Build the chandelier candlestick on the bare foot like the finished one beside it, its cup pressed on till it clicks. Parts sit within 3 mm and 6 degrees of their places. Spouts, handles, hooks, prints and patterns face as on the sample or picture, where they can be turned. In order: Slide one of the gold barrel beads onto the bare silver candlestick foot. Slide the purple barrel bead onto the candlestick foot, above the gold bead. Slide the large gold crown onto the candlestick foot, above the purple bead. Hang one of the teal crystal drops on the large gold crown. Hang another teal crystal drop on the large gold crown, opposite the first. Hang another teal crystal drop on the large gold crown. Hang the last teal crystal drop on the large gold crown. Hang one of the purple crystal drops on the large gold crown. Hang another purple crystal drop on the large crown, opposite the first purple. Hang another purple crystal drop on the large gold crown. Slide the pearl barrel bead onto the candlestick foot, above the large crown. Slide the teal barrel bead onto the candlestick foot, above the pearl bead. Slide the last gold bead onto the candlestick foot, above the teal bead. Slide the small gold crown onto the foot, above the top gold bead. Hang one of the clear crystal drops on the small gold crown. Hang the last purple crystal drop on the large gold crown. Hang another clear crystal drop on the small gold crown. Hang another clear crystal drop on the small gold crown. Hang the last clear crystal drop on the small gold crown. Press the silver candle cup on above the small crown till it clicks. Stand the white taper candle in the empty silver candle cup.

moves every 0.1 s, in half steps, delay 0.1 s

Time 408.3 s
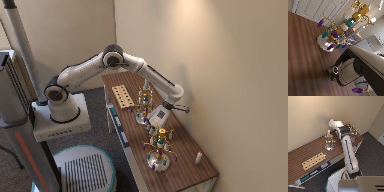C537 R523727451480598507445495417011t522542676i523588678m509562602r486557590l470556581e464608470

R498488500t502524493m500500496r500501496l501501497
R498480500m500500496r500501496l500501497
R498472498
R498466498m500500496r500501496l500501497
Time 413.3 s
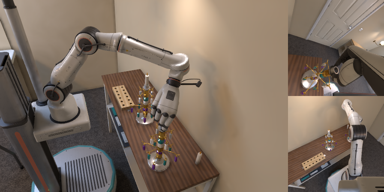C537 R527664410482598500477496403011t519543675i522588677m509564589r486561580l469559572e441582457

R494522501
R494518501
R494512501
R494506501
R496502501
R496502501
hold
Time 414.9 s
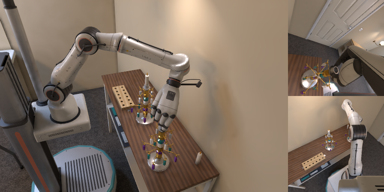C537 R527664411481598500477496403012t520543676i522588678m509564589r486561580l469559572e441582457

R496496501
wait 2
Rt502518495i503482494
Rt501506499i501494499
Rt500499500i500501500
R496496501t500499500i500501500
Rt500498500i500502500
Rt500498500i500502500
Rt500495500i499506500m500499502r500499502l500499502
Rt501495500m500501505r500500505l500500504
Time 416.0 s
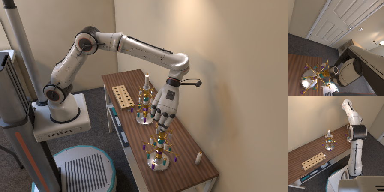C537 R527664411481598500477496403016t520540676i522591678m509564589r486561580l469559572e441582457

Rt501497501m500498509r500497508l501497507
Rm500499505r500499504l501498504
Rm500498509r500496506l501497507
R498496500t501500500m500500508r500498506l501499506
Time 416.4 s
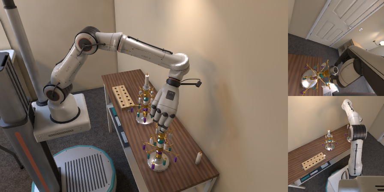C537 R527664411481598500477496403023t520536677i521597678m509562597r486559587l469557578e441582457

R500492500r500499506l501499505
R500484500r500500503
R500476500m499500502r500500502
R504468499
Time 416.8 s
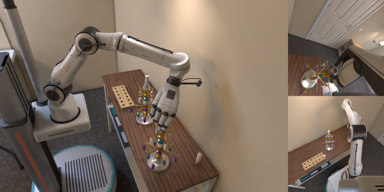C537 R527662411481598500477496403022t521536677i521597678m509562604r486557593l470555584e441582457

R506464501
R513468501500496500500
R521478502500490498500
R533494501499484496500
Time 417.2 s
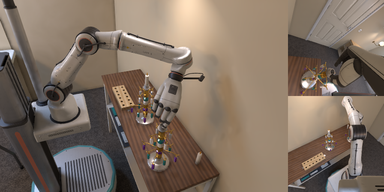C537 R529655411481598500478496403022t521536677i521597678m509561605r486557594l470555584e441583457

R541510502499478496500
R549526502501472494500
R556540503500468492500i501500500
R560552504500464492500
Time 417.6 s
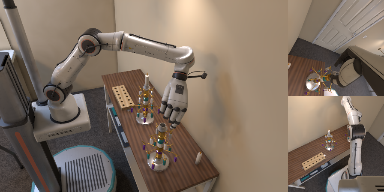C537 R538657411483599497493496400022t521536677i521597678m509561605r486557594l470555584e444584457

R564560503500462490500
R566568501501458487500
R566574501501458487500
R566576501502458489500i499500500
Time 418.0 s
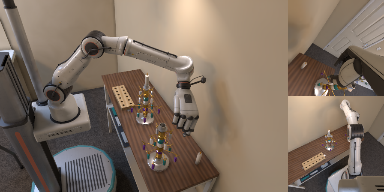C537 R553670411489599494521496402022t521536677i522597678m509561605r486557594l470555584e447587457

R566578501504458489500
R559574498503460487500
R555572497504462489500
R549566500504466491500
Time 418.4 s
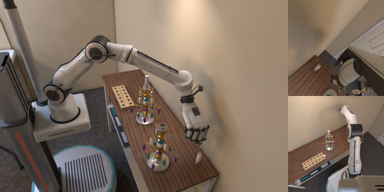C537 R568687410496600493550496414023t521536677i522597678m509561605r486557594l470555584e451592455

R547558499504470491500
R536546497504476491500
R526536499504480491500
R516522501503488493500
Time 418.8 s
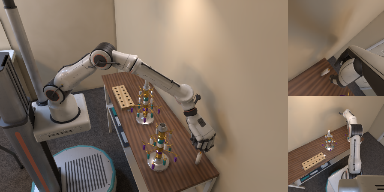C537 R578700410501600496568496427023t521536677i522597678m509561605r486557594l470555584e457598451

R506510501501494496500
hold
hold
hold
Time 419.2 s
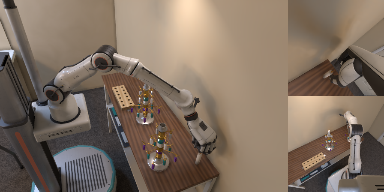C537 R581704410504600497573495431023t521536677i522597678m509561605r486557594l470555584e458600450

R498498500
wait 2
R498500500
R498506500
R498516500
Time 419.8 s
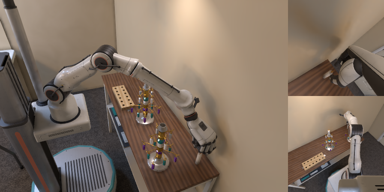C537 R581704410504600497572495431023t521536677i522597678m509561605r486557594l470555584e458600450

R498526500
R498534500
R498536500
R498532500
